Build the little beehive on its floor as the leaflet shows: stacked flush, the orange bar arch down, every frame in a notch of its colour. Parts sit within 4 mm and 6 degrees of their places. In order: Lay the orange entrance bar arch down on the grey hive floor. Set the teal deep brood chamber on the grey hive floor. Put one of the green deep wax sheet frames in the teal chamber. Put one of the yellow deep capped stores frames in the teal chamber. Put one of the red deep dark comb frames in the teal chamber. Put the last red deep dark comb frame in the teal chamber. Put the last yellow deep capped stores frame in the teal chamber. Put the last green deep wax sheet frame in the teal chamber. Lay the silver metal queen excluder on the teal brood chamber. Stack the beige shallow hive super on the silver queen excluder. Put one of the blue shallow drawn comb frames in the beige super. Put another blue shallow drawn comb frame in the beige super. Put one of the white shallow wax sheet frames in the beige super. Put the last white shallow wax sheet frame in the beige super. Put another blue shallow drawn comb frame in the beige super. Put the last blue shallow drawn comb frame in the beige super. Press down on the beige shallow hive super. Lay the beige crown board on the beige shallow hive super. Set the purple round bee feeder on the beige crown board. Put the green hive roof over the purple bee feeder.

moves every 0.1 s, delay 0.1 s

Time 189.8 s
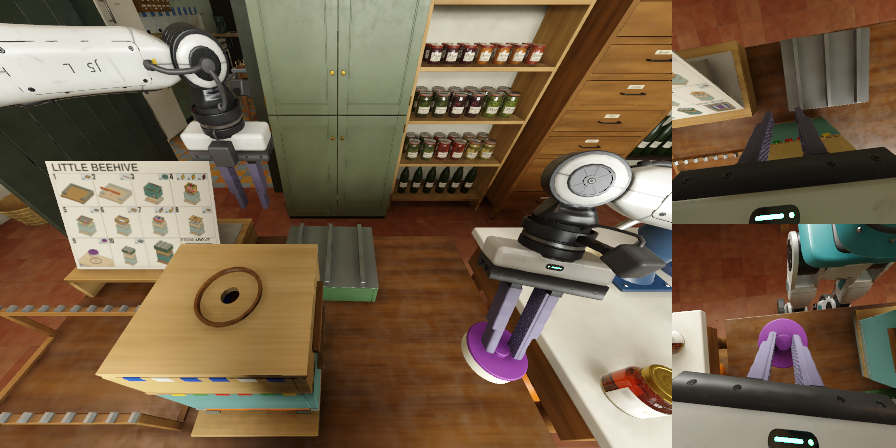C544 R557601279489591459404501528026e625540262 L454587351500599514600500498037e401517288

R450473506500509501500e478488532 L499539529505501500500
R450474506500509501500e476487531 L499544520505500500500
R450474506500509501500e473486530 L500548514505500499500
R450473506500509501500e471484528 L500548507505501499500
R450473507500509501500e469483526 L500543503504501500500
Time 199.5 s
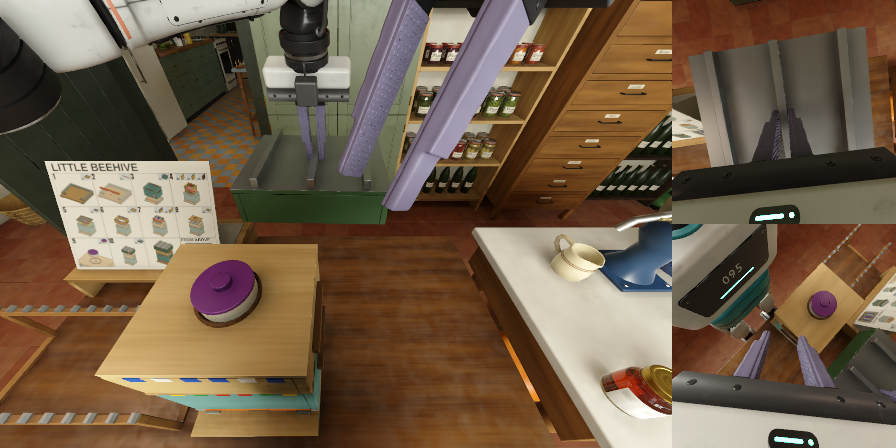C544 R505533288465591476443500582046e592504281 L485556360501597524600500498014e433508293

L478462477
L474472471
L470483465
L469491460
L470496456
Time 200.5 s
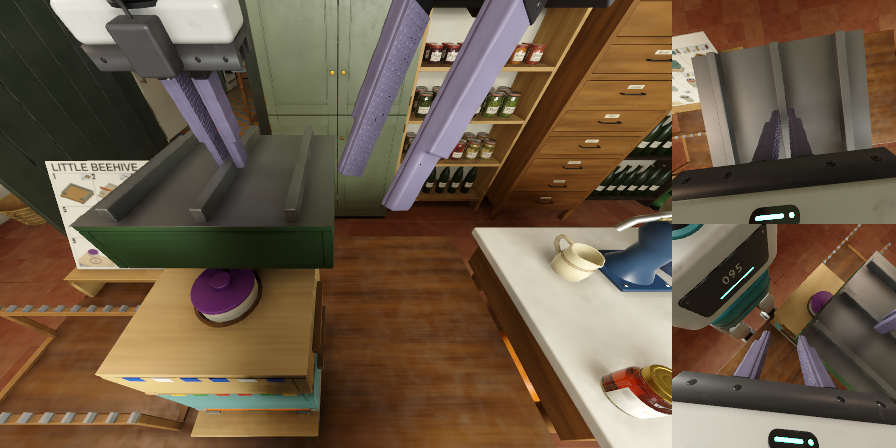C544 R505533288465591476443500582046e592504281 L459547318501597525600499500014e393500271

L491506448e479502479
L494511451e482503482
L497517459e487504487
L500522469e491504492
L502522481
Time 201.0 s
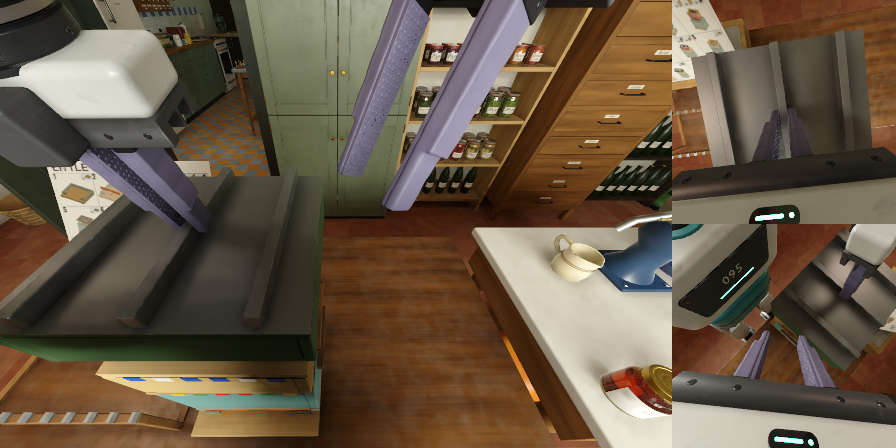C544 R505533288465591476443500582046e592504281 L456556295501597525600500500014e383503262

L504517491
L503508497
hold
hold
L499502499
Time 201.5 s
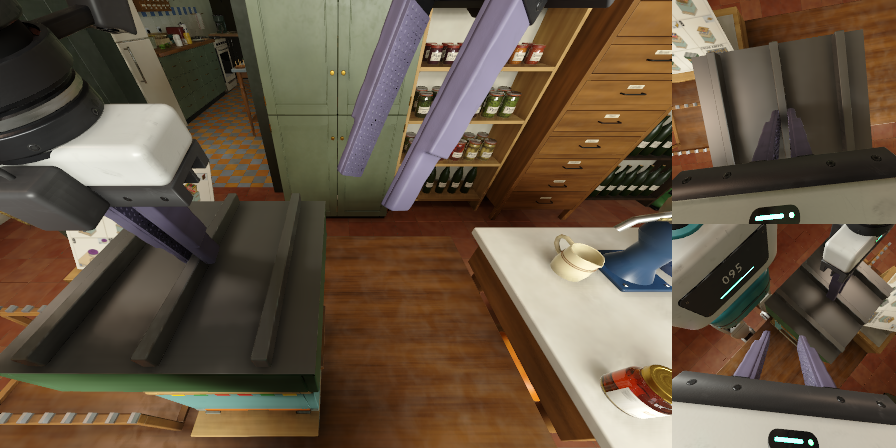C544 R505533288465591476443500582046e592504281 L457561293501597524600499499014e383504263

L499508499501499500500
L499511499
L500509500
L500508499
L500509500500500500523
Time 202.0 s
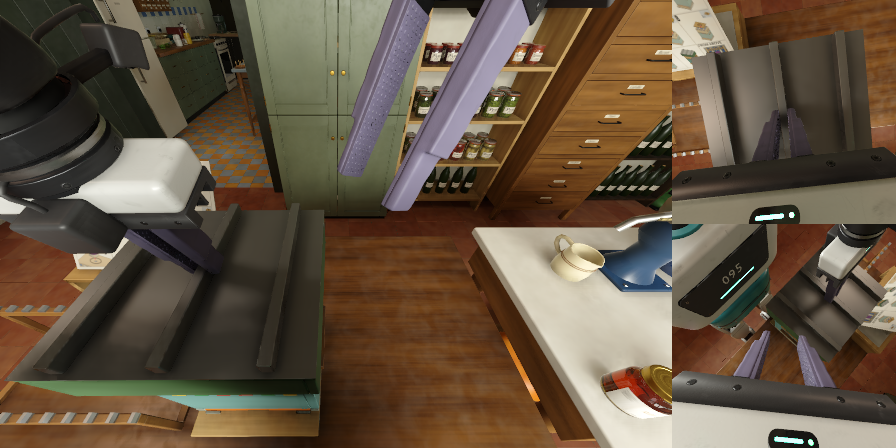C544 R505533288465591476443500582046e592504281 L456567293500597525600499500014e382506264

L500506500
hold
hold
hold
hold
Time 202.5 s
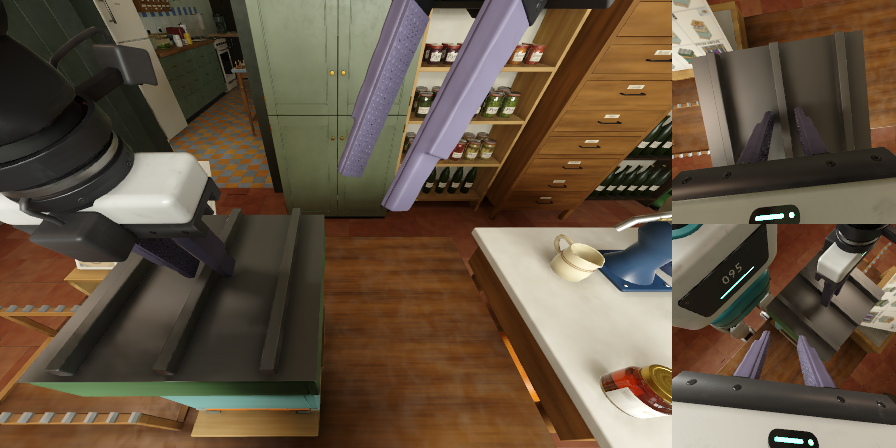C544 R505533288465591476443500582046e592504282 L456569293500597525600499500037e382507265

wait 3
L500492500
L500484500
L500478505
L499474512500500501511
L498472524e507491501
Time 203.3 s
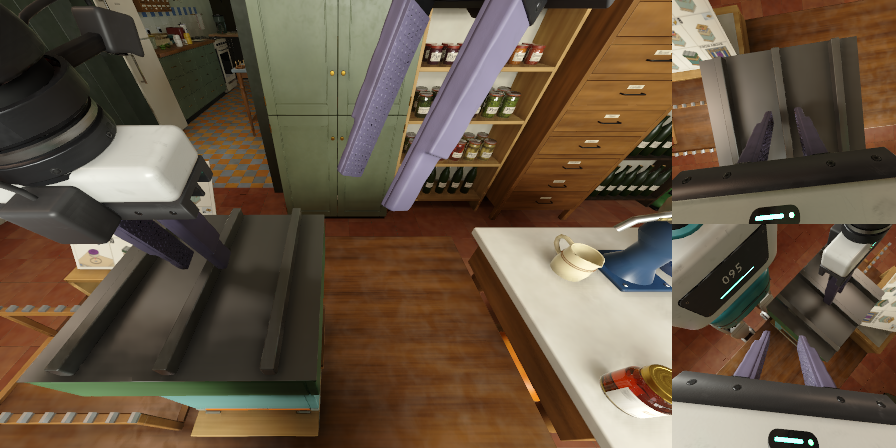C544 R505533288465591476443500582046e592504282 L456561295500597525600499500037e383504264

L498471535500500500522e509492504
L497472540
L496474542500500500524
L496475542
L497475541
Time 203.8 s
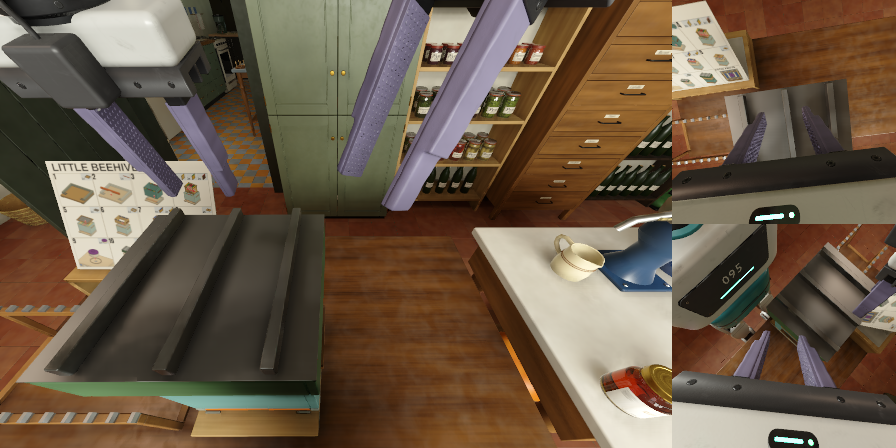C544 R505533288465591476443500582046e592504282 L455546314500597523600500500061e390501269

L497476539
L497478536
L498483527
L499489517
L499495508
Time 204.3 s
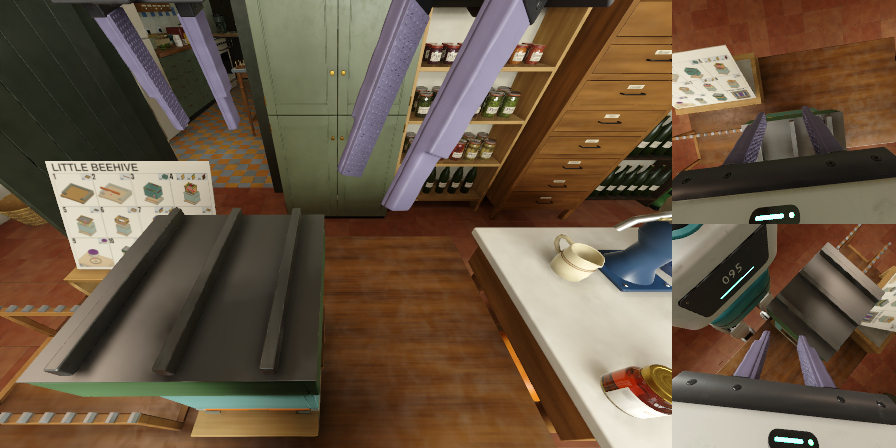C544 R505533288465591476443500582046e592504281 L453535332500597523600500500061e399499275

hold
L500500501501500500500
hold
hold
hold
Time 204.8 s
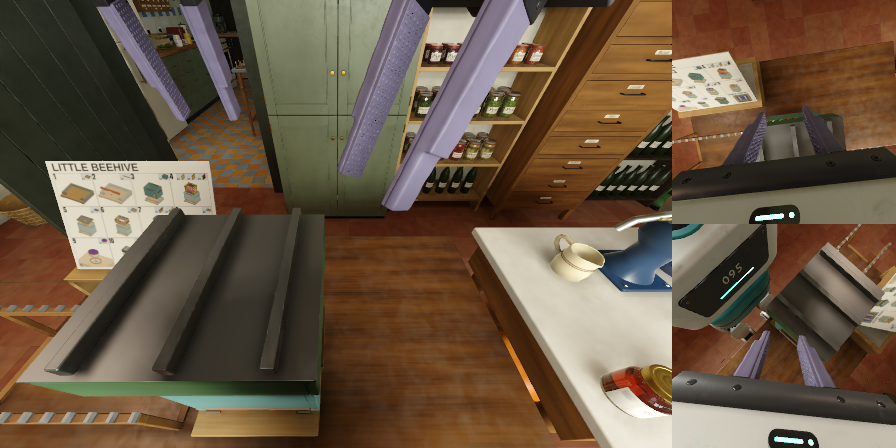C544 R505533288465591476443500582046e592504282 L453534334500597524600500500061e399498275

hold
hold
hold
hold
hold
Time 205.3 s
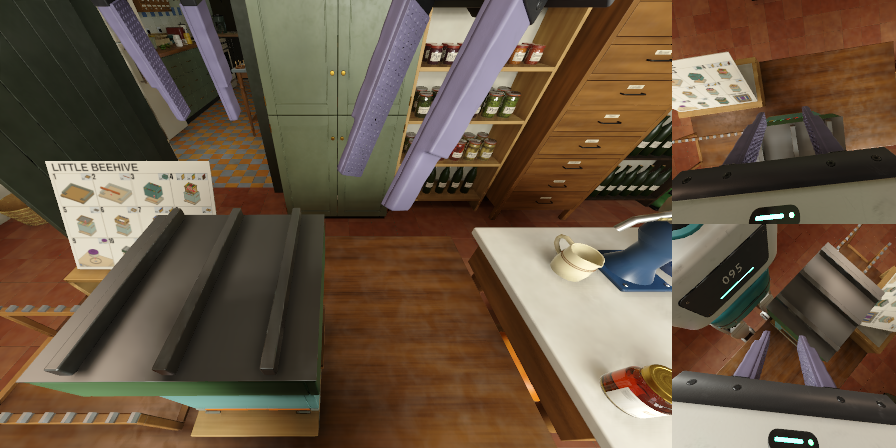C544 R505533288465591476443500582046e592504282 L453534334500597525600500500061e399498275

hold
hold
hold
hold
hold
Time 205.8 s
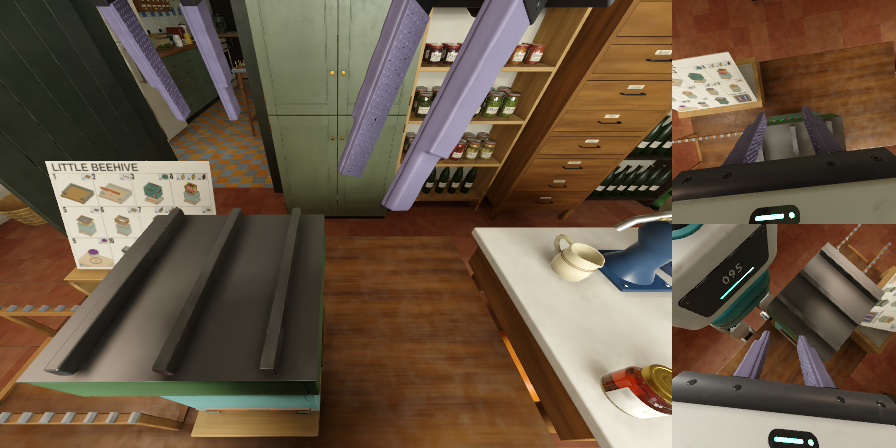C544 R505533288465591476443500582046e592504282 L453534334500597525600500500061e399498275

done
